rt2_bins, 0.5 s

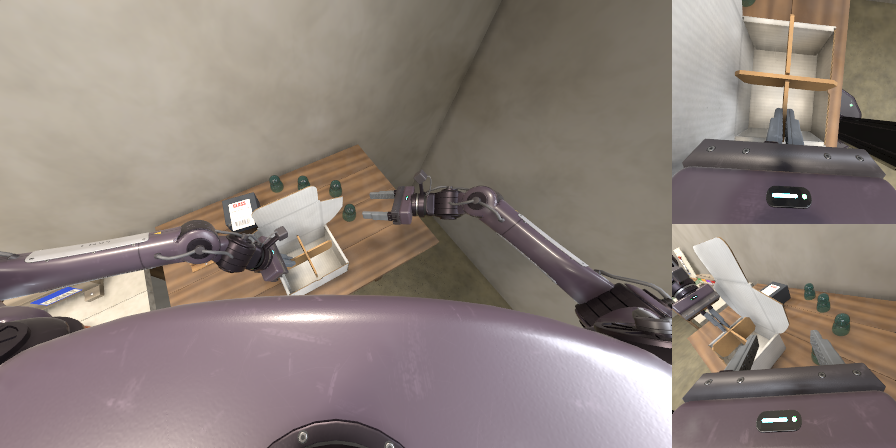R 480 -102 207, 24 89 -38, 92 -33 -20, 75. L 330 138 127, 21 -38 -90, -87 -49 1, 4. Base. Head 0 62. Camera 118 0 770, 47 0 -88, 0 -100 0

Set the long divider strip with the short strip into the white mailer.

0 169 132 87 83 141 177 81 129 129 81 128 127 128 255 128 128 128 128 128
